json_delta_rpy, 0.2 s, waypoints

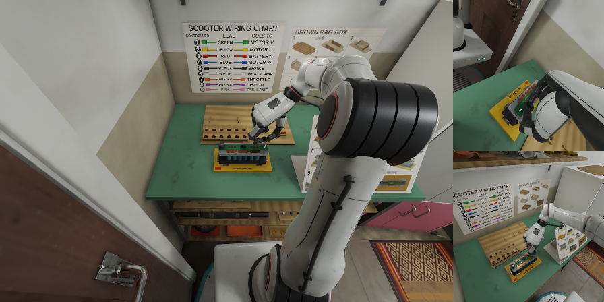R 520 -24 118, 1 3 -100, -25 97 3, 8, tips 24 45 154, 25 86 156, 9 64 89, -14 61 79, -31 60 72. Base. Camera 20 152 635, 66 -3 -75, -5 -100 0

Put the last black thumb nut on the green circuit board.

{"arm": {"position": {"x": -6.2, "y": 0.7, "z": -2.6}, "rotation": {"roll": 0.4, "pitch": 1.1, "yaw": 2.6}, "grip": 0.00, "thumb": {"thumb_x": 1.0, "thumb_y": 8.5, "thumb_z": -2.6}, "index": {"index_x": 1.3, "index_y": -8.6, "index_z": -3.3}, "middle": {"middle_x": 0.0, "middle_y": -0.6, "middle_z": 0.3}, "ring": {"ring_x": -0.4, "ring_y": -0.2, "ring_z": 0.1}, "little": {"little_x": 0.8, "little_y": -0.4, "little_z": 0.5}}, "base": {"forward": -0.1, "left": 0.1, "turn_left": 0.0}}
